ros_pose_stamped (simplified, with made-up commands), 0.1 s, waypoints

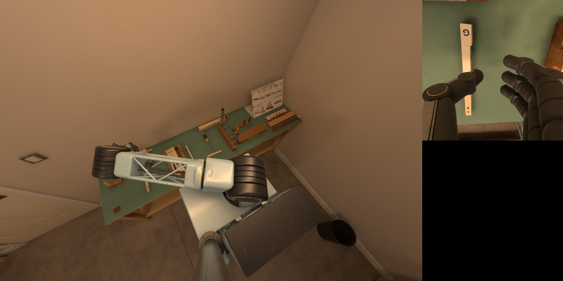R 641 447 94, -1 -6 -100, -3 -100 6, 31, tips 0 -28 176, 30 26 178, 0 26 178, -30 26 178. Base. Camera 0 172 1227, 45 -24 -86, -47 -88 0
pose: {position: {x: 0.6414, y: 0.4466, z: 0.0940}, orientation: {x: 0.999, y: -0.017, z: -0.004, w: 0.031}}
gripper: {position: 0.0312}
thumb: {thumb_x: 0.0000, thumb_y: -0.0283, thumb_z: 0.1757}
index: {index_x: 0.0303, index_y: 0.0259, index_z: 0.1780}
middle: {middle_x: 0.0000, middle_y: 0.0261, middle_z: 0.1782}
ring: {ring_x: -0.0303, ring_y: 0.0264, ring_z: 0.1784}
base: {forward: 0.0000, left: 0.0000, turn_left: 0.000}

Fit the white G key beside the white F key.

pose: {position: {x: 0.6416, y: 0.4726, z: 0.0833}, orientation: {x: 0.999, y: 0.017, z: -0.001, w: 0.039}}
gripper: {position: 0.0316}
thumb: {thumb_x: 0.0000, thumb_y: -0.0280, thumb_z: 0.1758}
index: {index_x: 0.0303, index_y: 0.0256, index_z: 0.1780}
ring: {ring_x: -0.0303, ring_y: 0.0260, ring_z: 0.1783}
base: {forward: 0.0002, left: 0.0000, turn_left: -0.001}
